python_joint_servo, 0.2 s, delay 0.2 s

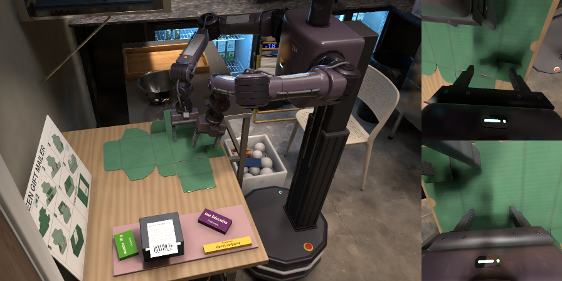R joints 81 28 -100 86 -68 -2 56, 497 -82 16, 0 15 -99, 100 1 0, 80. L joints 97 11 -118 104 -64 -14 92, 437 11 40, 26 0 -97, -97 -1 -26, 80. Torso joints 776. Base. Camera 679 1021 955, -19 -73 -65, -97 23 3
right.servo_j([1.420, 0.494, -1.752, 1.495, -1.183, -0.030, 0.979])
right.gripper.move(0.080)
left.servo_j([1.700, 0.192, -2.051, 1.818, -1.109, -0.244, 1.612])
left.gripper.move(0.080)
torso.move(0.776)
base.move(0.000, 0.000, 0.000)

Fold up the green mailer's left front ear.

right.servo_j([1.395, 0.486, -1.766, 1.471, -1.150, -0.039, 0.960])
left.servo_j([1.710, 0.190, -2.051, 1.739, -1.093, -0.256, 1.545])
torso.move(0.775)
